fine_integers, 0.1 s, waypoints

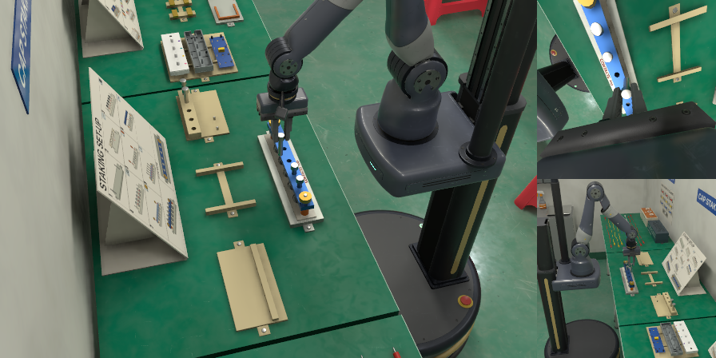R 387 -2 940, 1 -1 -100, 100 -1 1, 18. Base. Camera 698 1082 1925, -18 -68 -71, -97 25 0
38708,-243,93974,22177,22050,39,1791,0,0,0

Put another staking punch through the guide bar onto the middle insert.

38165,784,93806,22229,22069,70,0,49,-57,12
